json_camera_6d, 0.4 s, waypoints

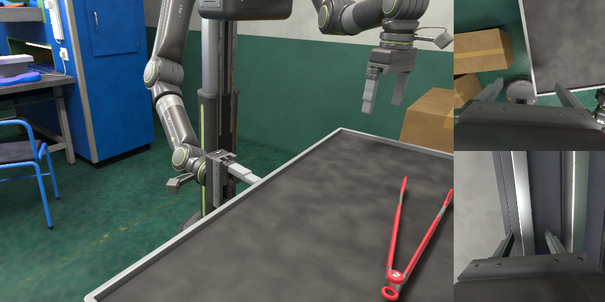R 50 89 612, 65 33 -69, -1 91 42, 66. L 353 -108 737, -2 91 41, -81 23 -54, 110. Camera 394, 2 -91 -41
{"right": {"position": [0.050, 0.089, 0.612], "rotation": [-0.760, 0.263, -0.595, -0.014, 0.907, 0.420], "gripper": 0.066}, "left": {"position": [0.353, -0.108, 0.737], "rotation": [0.587, 0.344, -0.732, -0.809, 0.232, -0.540], "gripper": 0.110}}

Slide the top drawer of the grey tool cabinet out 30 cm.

{"right": {"position": [0.050, 0.088, 0.611], "rotation": [-0.755, 0.258, -0.604, -0.016, 0.912, 0.409], "gripper": 0.005}, "left": {"position": [0.353, -0.107, 0.737], "rotation": [0.588, 0.344, -0.733, -0.809, 0.231, -0.540], "gripper": 0.110}}
